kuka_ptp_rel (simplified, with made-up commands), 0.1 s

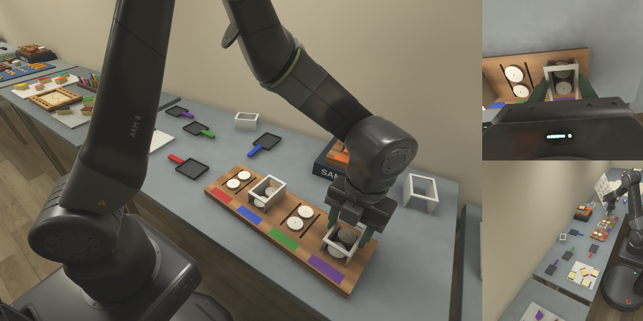R joints 40 41 89 0 50 -34, 390 -366 61, 0 1 -100, -12 -99 -1, 58. Torso joints 500. Base. Camera 26 -385 512, 60 50 -62, 60 -80 -5

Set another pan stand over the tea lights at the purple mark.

PTP_REL {A1 0.04, A2 0.05, A3 0.04, A4 -0.01, A5 -0.14, A6 -0.02}
GRIP(71.8)
